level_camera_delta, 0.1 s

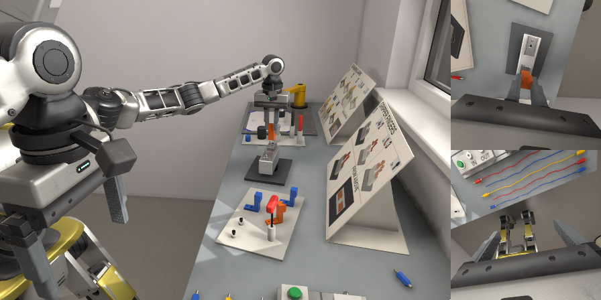R -169 249 279, 0 100 0, -30 0 -95, 110. L 143 406 1024, 0 100 0, -94 0 33, 19. Base. Camera 577, -2 43 90, 100 4 0

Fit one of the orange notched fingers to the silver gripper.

R500500500 L500511501500500500481 B500500500
